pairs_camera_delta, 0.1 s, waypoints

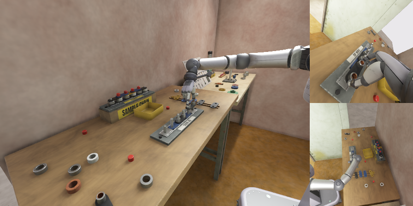R 181 0 701, 18 94 28, -59 33 -73, 45, tips 13 0 105, 13 78 106, 5 38 52, -8 36 47. Base. Camera 340, -6 -93 -38

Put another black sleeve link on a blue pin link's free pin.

position x=+1 y=+9 z=+3 grip=-15 thumb thumb_x=+0 thumb_y=+8 thumb_z=+1 index index_x=+0 index_y=-7 index_z=+0 middle middle_x=+0 middle_y=+0 middle_z=+1 ring ring_x=+0 ring_y=-1 ring_z=+1 | base forward=+0 left=+0 turn_left=+0.0
